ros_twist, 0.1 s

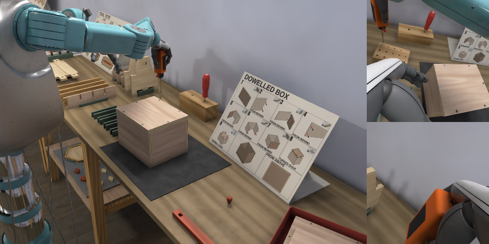R 691 -214 197, 10 14 -98, 92 -38 4, 33, tips -2 22 121, 22 68 124, 5 72 127. L 372 -163 287, -62 -58 -52, -78 37 51, 96, tips 16 13 123, 21 -104 125, 4 -106 126. Base. Camera -672 -934 739, 80 35 -48, 41 -91 1

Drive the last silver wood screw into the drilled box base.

right_twist: {linear: {x: 0.000, y: 0.000, z: 0.000}, angular: {x: 0.00, y: 0.00, z: 0.00}}
right_gripper: {position: 0.018}
right_thumb: {thumb_x: 0.000, thumb_y: 0.000, thumb_z: 0.000}
right_index: {index_x: 0.000, index_y: 0.000, index_z: 0.000}
right_middle: {middle_x: 0.000, middle_y: 0.000, middle_z: 0.000}
left_twist: {linear: {x: 0.000, y: 0.000, z: 0.000}, angular: {x: 0.00, y: 0.00, z: 0.00}}
left_gripper: {position: 0.096}
left_thumb: {thumb_x: 0.000, thumb_y: 0.000, thumb_z: 0.000}
left_index: {index_x: 0.000, index_y: 0.000, index_z: 0.000}
left_middle: {middle_x: 0.000, middle_y: 0.000, middle_z: 0.000}
cmd_vel: {linear: {x: 0.000, y: 0.000}, angular: {z: 0.00}}
